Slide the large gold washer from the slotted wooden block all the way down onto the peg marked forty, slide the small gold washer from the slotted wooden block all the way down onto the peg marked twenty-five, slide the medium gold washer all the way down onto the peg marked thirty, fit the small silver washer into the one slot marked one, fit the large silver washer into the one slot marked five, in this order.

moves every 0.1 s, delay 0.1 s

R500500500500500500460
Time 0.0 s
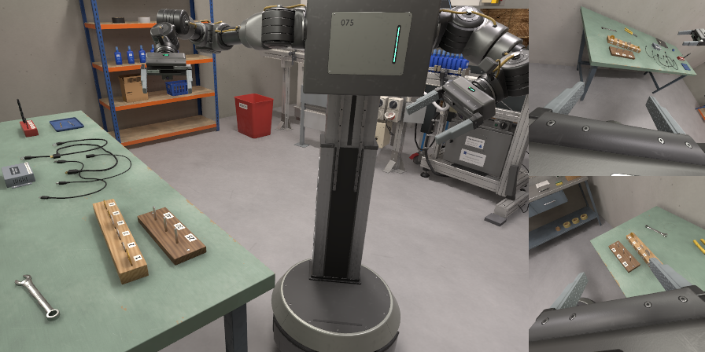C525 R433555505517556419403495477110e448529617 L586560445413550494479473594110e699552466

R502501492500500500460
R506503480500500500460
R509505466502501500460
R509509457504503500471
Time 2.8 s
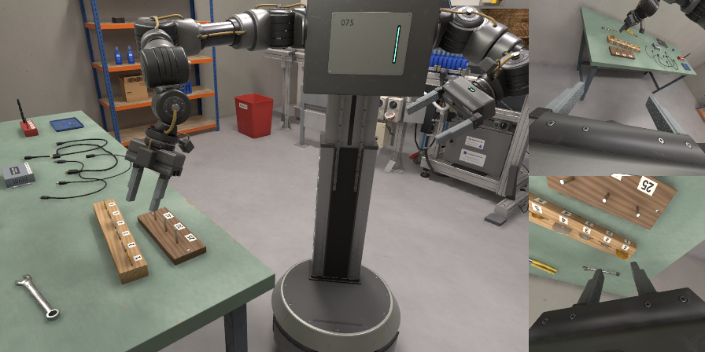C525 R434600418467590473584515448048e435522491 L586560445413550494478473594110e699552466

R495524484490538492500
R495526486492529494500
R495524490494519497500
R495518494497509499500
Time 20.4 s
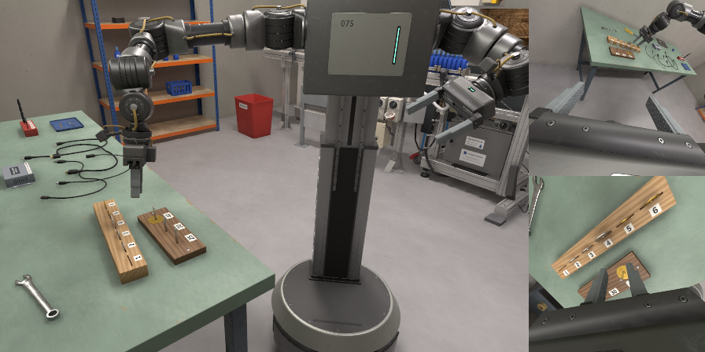C525 R418609454491597477499523597033e418523528 L586560445413550494478473594110e699552466

R490498502495550493500e500497499
R490499502494550493500
R490500502493550493500
R489500502492550493500
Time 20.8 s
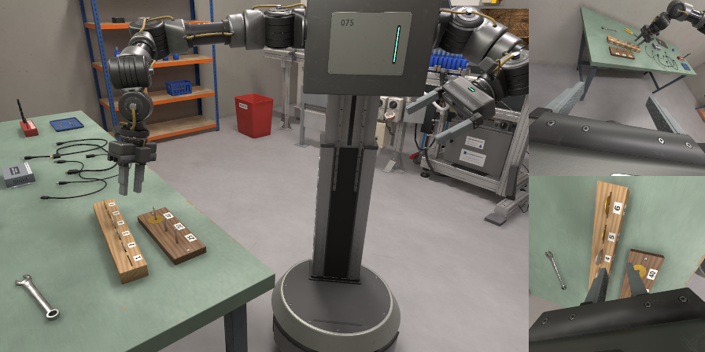C525 R414609455484596478565527571033e418523528 L586560445413550494478473594110e699552466

R489500502491549493500
R489501502490549494500
R489501502489550494500
R489502502488550494500
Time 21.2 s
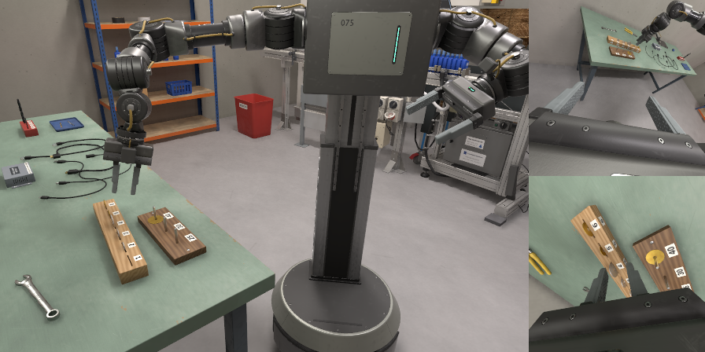C525 R409609456477595479597523499033e418525528 L586560445413550494478473594110e699552466

R489502501488549494500
R489504501488546494500e500500499
R489505501488543495500
R489507501489537496500
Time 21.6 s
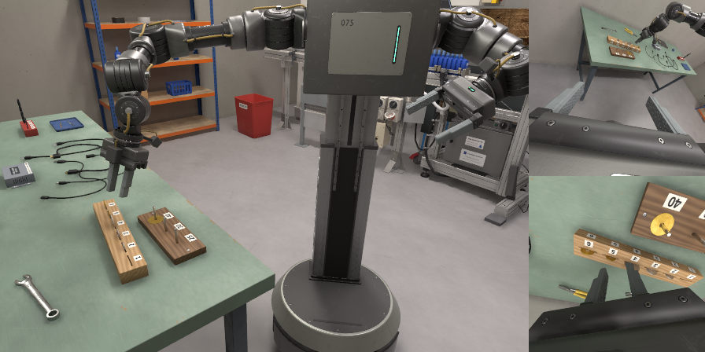C525 R405610456472594480580512442033e418526528 L586560445413550494478473594110e699552466

R490508500491530497500
R491510499494519498500
R494510498496510499500
R497507499
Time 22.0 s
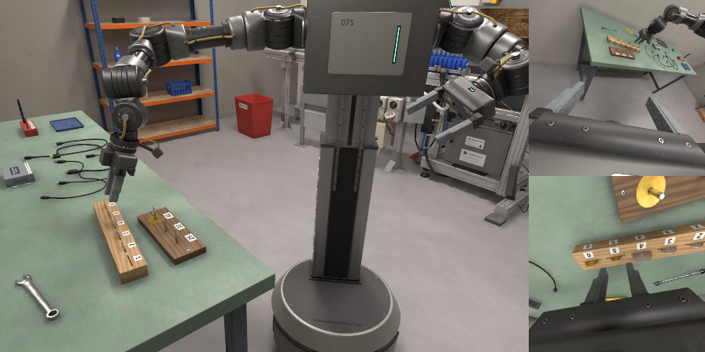C525 R401614456468593481554501416033e419528526 L586560445413550494478473594110e699552466

R499503500
hold
R500500500
hold
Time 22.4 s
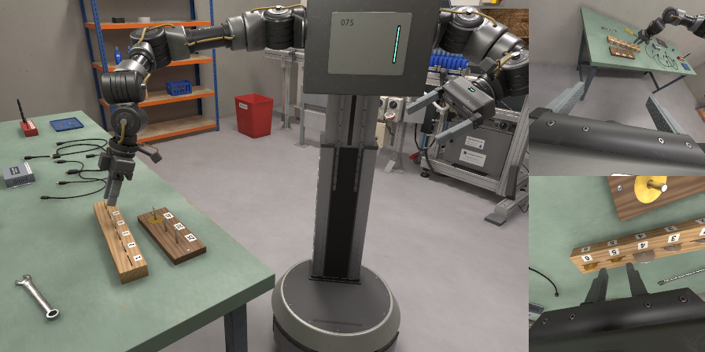C525 R400616456468593480552500415033e419528526 L586560445413550494478473594110e699552466

hold
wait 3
R498505499
R496510498
R495515497
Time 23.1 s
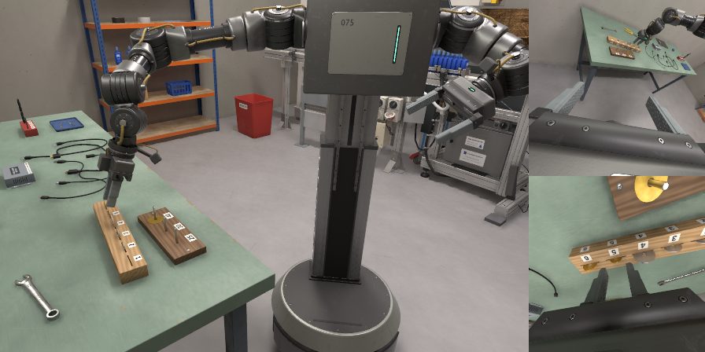C525 R400617456468593480552500415033e419529526 L586560445413550494478473594110e699552466

R494516497
R495513497
R497509498
R498505499
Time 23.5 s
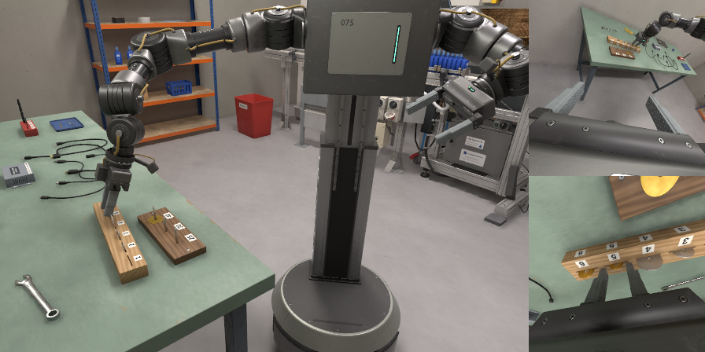C525 R398623454468593480553500415033e420532524 L586560445413550494478473594110e699552466

R499503500
hold
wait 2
R500500500500500500487
hold
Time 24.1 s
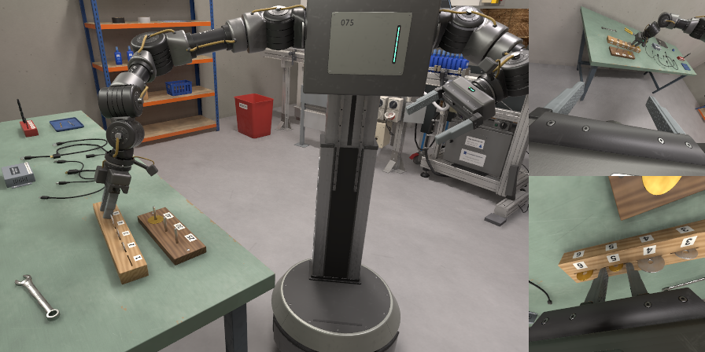C525 R397624454468593480553500415033e420532523 L586560445413550494478473594110e699552466

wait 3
R500500500500500500494
hold
hold
R501493500
